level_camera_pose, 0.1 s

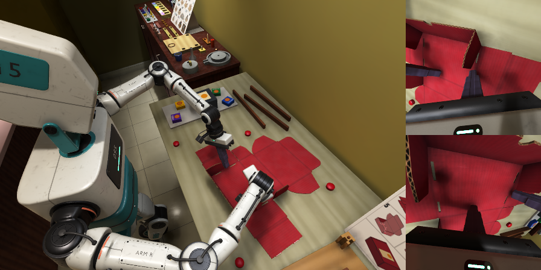R 125 857 481, 4 87 48, -45 -41 79, 0. L 14 848 582, 19 94 -28, -75 32 58, 0. Base. Camera 874, -8 74 67, 99 11 0
R531714370504587548455459579000 L504712396519594472425532558000 B500500500

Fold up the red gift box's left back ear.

R531717370504588548455459579000 L507712405520597483427526563000
